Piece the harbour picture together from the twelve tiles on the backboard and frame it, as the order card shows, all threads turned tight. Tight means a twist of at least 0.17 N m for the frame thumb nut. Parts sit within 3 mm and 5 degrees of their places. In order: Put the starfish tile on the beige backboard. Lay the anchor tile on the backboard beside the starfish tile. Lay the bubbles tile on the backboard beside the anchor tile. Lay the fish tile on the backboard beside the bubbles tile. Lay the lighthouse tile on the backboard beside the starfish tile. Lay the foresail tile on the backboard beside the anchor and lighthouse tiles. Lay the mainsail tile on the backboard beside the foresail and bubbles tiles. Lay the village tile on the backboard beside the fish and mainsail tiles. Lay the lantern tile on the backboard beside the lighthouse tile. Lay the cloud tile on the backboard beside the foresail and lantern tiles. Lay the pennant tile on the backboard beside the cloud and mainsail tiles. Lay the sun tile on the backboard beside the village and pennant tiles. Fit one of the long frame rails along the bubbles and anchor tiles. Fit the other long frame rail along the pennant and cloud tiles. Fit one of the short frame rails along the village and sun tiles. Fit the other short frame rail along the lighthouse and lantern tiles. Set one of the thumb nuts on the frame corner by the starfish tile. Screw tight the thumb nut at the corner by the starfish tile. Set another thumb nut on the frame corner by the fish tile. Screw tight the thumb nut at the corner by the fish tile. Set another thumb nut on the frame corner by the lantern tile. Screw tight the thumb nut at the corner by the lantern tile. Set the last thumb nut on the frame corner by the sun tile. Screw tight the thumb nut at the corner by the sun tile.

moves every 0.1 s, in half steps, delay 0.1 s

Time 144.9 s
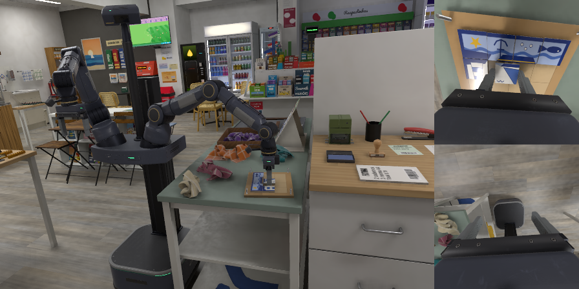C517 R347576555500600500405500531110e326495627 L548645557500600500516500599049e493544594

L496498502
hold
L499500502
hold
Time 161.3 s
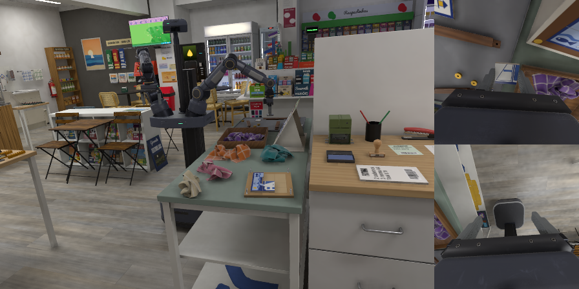C517 R386576744500600500405500531110e366495817 L588619794501600500488500401049e521518790

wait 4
L499498504
hold
hold
hold
B501500500
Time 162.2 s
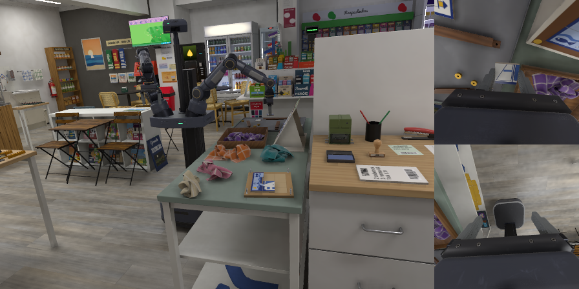C517 R386576744500600500405500531110e366495817 L588619794501600500488500401049e521518790

B506501500
B512501500
B519502500
B525503500
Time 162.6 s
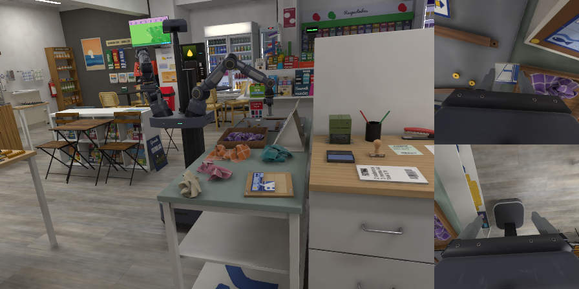C517 R386576741500600500405500531110e366495814 L587619791501600500488500401049e520518788

L497498501 B532504500
B538504500
B543505500
B548505500
